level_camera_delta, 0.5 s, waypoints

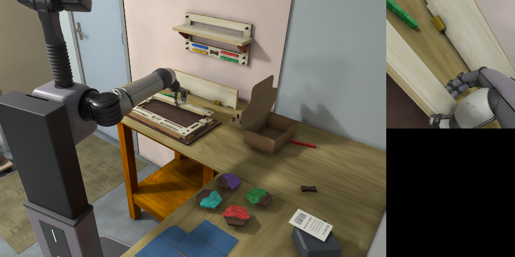R -66 793 1551, 4 100 -4, 62 0 78, 34, tips 13 15 105, 20 62 105, 6 61 105, -8 37 47. Base. Camera 1728, 0 53 85, 100 -1 0

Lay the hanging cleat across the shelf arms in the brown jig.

R497517500501498500485t501526493i499487497m499487496r500500500 B500500500
